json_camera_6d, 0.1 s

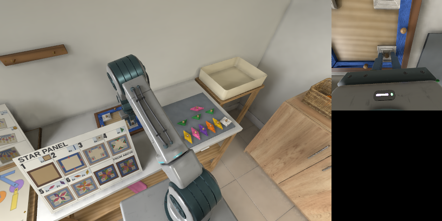R -209 76 955, 1 66 75, 84 -41 35, 24. Base. Camera 798, 0 -66 -75
{"arm": {"position": [-0.209, 0.076, 0.955], "rotation": [-0.537, -0.631, 0.560, 0.844, -0.409, 0.347], "gripper": 0.024}, "base": [0.000, 0.000, 0.000]}

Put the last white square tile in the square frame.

{"arm": {"position": [-0.206, 0.066, 0.944], "rotation": [-0.537, -0.631, 0.561, 0.844, -0.410, 0.347], "gripper": 0.024}, "base": [0.000, 0.000, 0.000]}
